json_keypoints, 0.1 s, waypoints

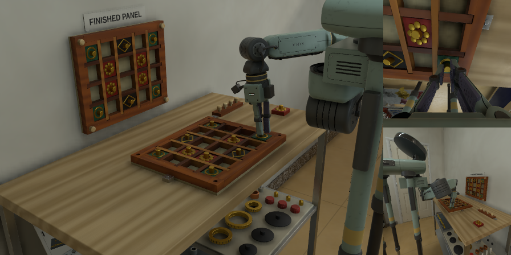R 462 -67 58, -14 0 -99, 8 -100 -1, 12. Base. Camera -95 995 548, 57 -73 -38, -79 -61 -3
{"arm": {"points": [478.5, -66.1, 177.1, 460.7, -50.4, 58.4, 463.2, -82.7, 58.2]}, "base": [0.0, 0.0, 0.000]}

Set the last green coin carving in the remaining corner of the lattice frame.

{"arm": {"points": [478.2, -66.3, 169.2, 461.2, -56.3, 50.4, 462.7, -76.8, 50.2]}, "base": [-0.1, 0.3, 0.000]}
